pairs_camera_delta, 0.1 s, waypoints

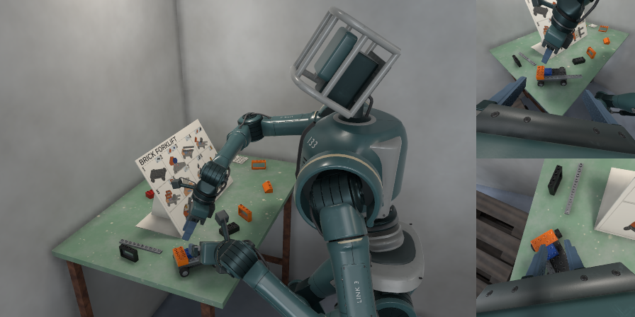R -153 219 1180, -40 84 35, -8 -42 90, 34. L -58 227 1002, -29 11 95, 96 6 28, 110. Base. Camera 802, -3 -90 -43

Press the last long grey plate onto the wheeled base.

R: position x=-46 y=-1 z=+21 rotation rx=+0.2 ry=+12.3 rz=+5.5 | L: position x=+0 y=+0 z=+0 | base forward=+0 left=+1 turn_left=+0.0
